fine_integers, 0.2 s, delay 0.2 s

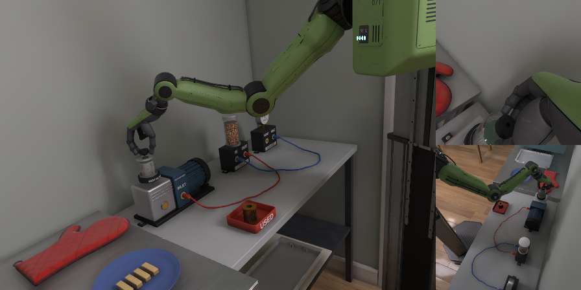R 649 -388 238, 2 1 -100, 78 -63 1, 37, tips 15 21 124, 24 73 126, 6 73 126, -10 42 57. Base. Camera 696 637 560, -26 -91 -32, -94 31 -13
64896,-38813,23751,28283,13569,372,3673,1533,2109,12400,2400,7288,12550,619,7276,12552,-998,4171,5723,0,0,0

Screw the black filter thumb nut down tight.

65008,-38864,23823,28238,13619,312,4818,1530,1478,12396,2425,7817,12543,617,7882,12549,-996,4029,6476,-5,-1,0
